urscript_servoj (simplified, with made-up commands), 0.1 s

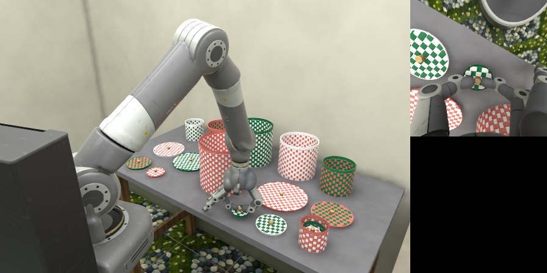R joints 40 43 19 111 -35 35 -108, 518 -211 20, 0 0 -100, -11 99 -1, 11, tips 0 -20 158, 30 118 162, 0 14 160, -30 117 164. Torso joints 773. Base. Camera -372 -455 718, 84 35 -41, 37 -93 -3
servoj([0.7004, 0.7436, 0.3257, 1.9380, -0.6096, 0.6122, -1.8935])
rq_move(236)
set_thumb([0.000, -0.020, 0.158])
set_index([0.030, 0.118, 0.162])
set_middle([0.000, 0.014, 0.160])
set_ring([-0.030, 0.117, 0.164])
set_torso([0.773])
set_base([0.000, 0.000, 0.0000])

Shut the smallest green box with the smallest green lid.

servoj([0.7288, 0.6923, 0.3536, 1.9431, -0.5974, 0.6668, -1.9334])
rq_move(241)
set_thumb([0.000, -0.018, 0.158])
set_index([0.030, 0.119, 0.162])
set_ring([-0.030, 0.122, 0.160])
